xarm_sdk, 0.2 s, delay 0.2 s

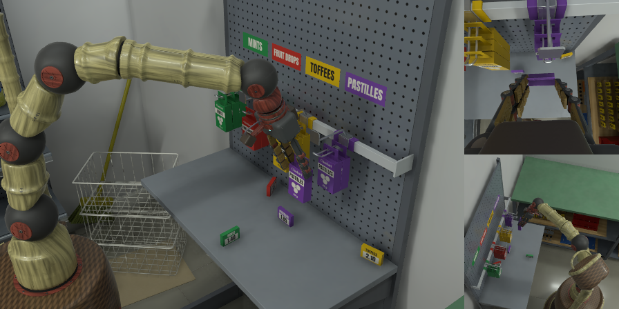R 706 26 293, 33 25 -91, 59 -81 -1, 57. Base. Camera 604 -994 924, -4 86 -51, 100 3 -4
arm.set_servo_cartesian([706.5, 26.0, 293.0, -179.6, -24.4, 35.9])
arm.set_gripper_position(366)
base.move(0.0, 0.0, 0.0)

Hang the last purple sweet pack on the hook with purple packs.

arm.set_servo_cartesian([724.4, 21.6, 310.7, -180.1, -24.9, 35.6])
arm.set_gripper_position(354)
base.move(0.1, -0.1, 0.0)
